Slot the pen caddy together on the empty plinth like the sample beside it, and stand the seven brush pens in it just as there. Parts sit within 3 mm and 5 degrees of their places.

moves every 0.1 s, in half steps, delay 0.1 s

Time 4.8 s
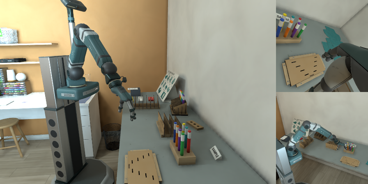C515 R480576447501600501561500421096t515488623i521606624m504606625e414474524

hold
R500494500
R500482500e500482500
R500464500e500464500
R500452500e498454501
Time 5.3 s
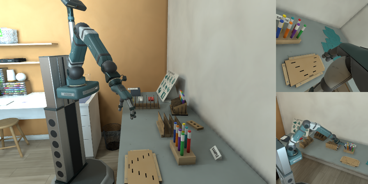C515 R480571447501600501561500421096t515488623i521606624m504606625e413470524

R500450500e499454503
R500452500e499456503
R500460500e500460500
R500472500e503464497
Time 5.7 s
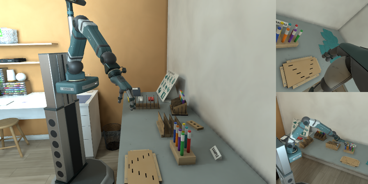C515 R480561447501600501561500421096t515488623i521606624m504606625e413460525

R500486500e503478495
hold
hold
hold
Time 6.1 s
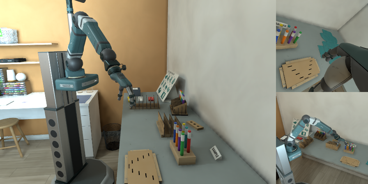C515 R480559447501600501561500421096t515488623i521606624m504606625e414457524

hold
R515502527500494500500t500505501i500495501m500494500
R532504557500488500500t500512501i500488501m500488500
R546504588500482500500i500486501m500488500
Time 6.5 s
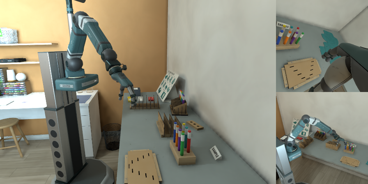C515 R483560452500600500565500424091t515493624i521599626m504600625e414456527

R553506611500478500500t500513500i500489500m500488500
R553506624500474500500t500512500i500489500m500488500
R550506629500474500500t500513500i500489500m500488500
R543508633500474500500t500513500i500489500m500488500
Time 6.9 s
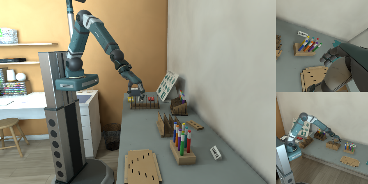C515 R494561478500600500577500437060t515509624i521584626m504585625e417452536

R538508637501472502500t500511500i500489500m500488500
R532508639501472502500t500510500i500488500m500488500
R529508640500472500500t500509500i500487500m500488500
R524508639500472500500t500509500i500488500m500488500
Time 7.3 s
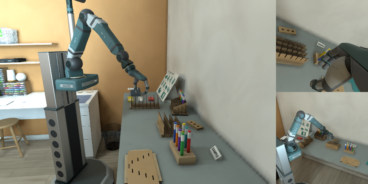C515 R500563507500600499589500454033t515522624i521569626m504570625e417449547

R520508640500472500500t500510500i500493500m500495500
R517508641500470500500t500503500i500498500m500498500
R515508642500470500500t501506498i500493498m500496499
R513510643500470500500t500503500i500499500m500497500
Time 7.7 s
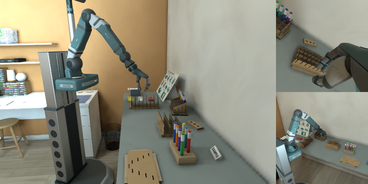C515 R504565536500600498597500476018t515529624i521562625m504564625e417447556

R509510644500468500500t501507498i500494498m500497499
R504508643500468500500t501515496i499491497m500496498
R499510645501468502500t500501500i500499500m500499500
R496510644500468500500t500504499i500498500m500497500
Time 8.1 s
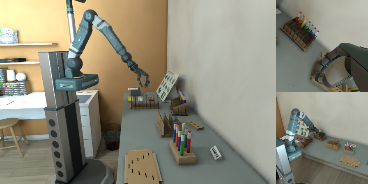C515 R504567565500600497600500500001t516540622i521554623m504559624e418447565

R494510644500468500500t499492503i501507502m500502501
R489510646500468500500
R484510645500468500500i500505501
R480508644500468500500
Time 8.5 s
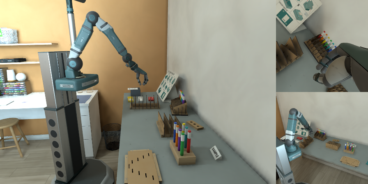C515 R502569595501600497597500524012t515533624i521560625m504561625e420448575

R477508641500468500500
R472510640500468500500
R467510642502468499500
R462508640502470499500
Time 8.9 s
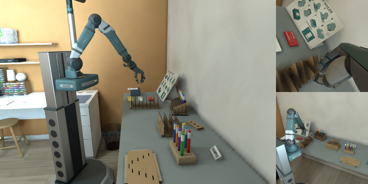C515 R497571624501600496588500547013t515532625i521561625m504561625e421451585

R457508637502470499500
R452508634500470500500
R447508634500470500500
R442508631502472499500
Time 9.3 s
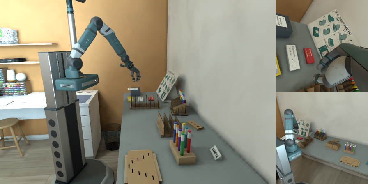C515 R487573652502600496576501565013t515532625i521561625m504561625e420454597

R436508631502472499500
R431508628500472500500
R429508622500474500500
R424508620502474499500
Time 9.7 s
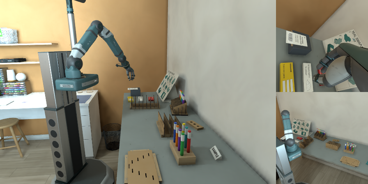C515 R473575679503600496560501580013t515532625i521561625m504561625e417459608

R419508617502474499500
R413506613502474499500
R410506609500474500500
R405508605500476500500
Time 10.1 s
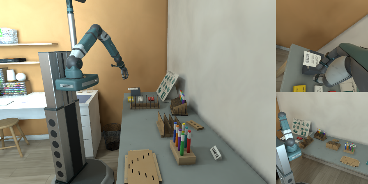C515 R456576703505600497544501590013t515532625i521561625m504561625e411465620

R402508602502476499500
R398506596502476499500
R395506593502476499500
R391506588502478499500
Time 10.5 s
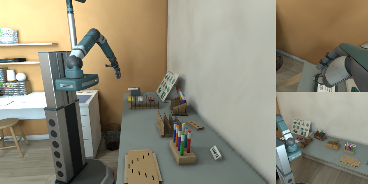C515 R435578724506600498527500596013t515532625i521561625m504561625e403472630

R395506579500480500500
R433504548500488500500
R476500516
hold
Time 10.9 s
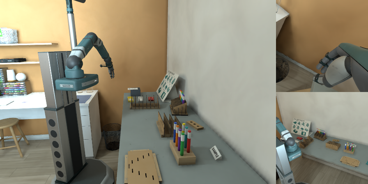C515 R420579735506600498517501599013t515532625i521561625m504561625e398477635

hold
R498500501
hold
B500500498
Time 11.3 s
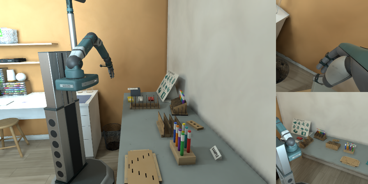C515 R420579735506600499517500599013t515532625i521561625m504561625e398477635

B502500493
B504500484
B506500475
R504500499 B508500467
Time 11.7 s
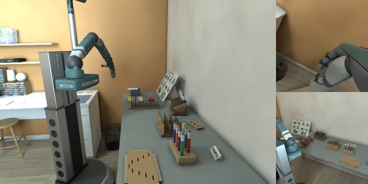C515 R429579732506600498521500598013t515532625i521561625m504561625e402477633

B510500460
B512500453
R501498497 B513499446
B514499440
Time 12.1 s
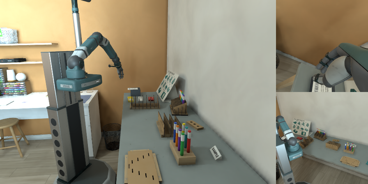C515 R456579719506600498535500594013t515532625i521561625m504561625e415477626

B516499435
B517499431
R501500497 B518499426
B519499423
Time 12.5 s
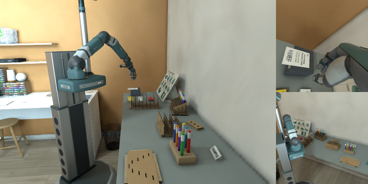C515 R491579694505600497554500584013t515532625i521561625m504561625e432476611

B520498420
B520498419
B520498418
B520498419
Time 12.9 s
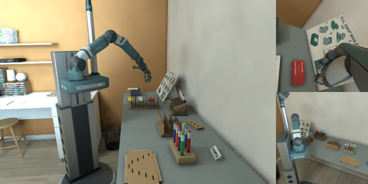C515 R526579655504600495573500568013t515532625i521561625m504561625e448476590

B520498420
B520498422
B519498424
B518499428
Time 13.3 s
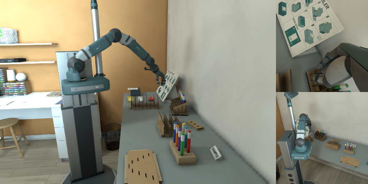C515 R550579610503600495587500549013t515532625i521561625m504561625e458476566

B516499433
B515499436
B514499441
R500498500 B513499448
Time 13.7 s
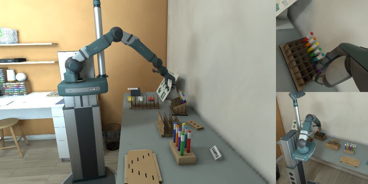C515 R560579571502600494595500531013t515532625i521561625m504561625e462476545

B511499455
R499500503 B509499462
B507499470
B506499478
